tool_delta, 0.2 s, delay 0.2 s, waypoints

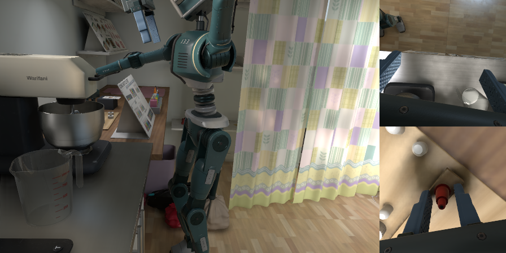R -609 433 1687, -5 100 3, 57 1 82, 32. L -102 -5 769, 32 95 -3, -8 0 -100, 110. Base. Camera 1321, 1 30 96, 100 -5 0

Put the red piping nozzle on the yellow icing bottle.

R500500499501499500477 L500500500500500500500 B499500500
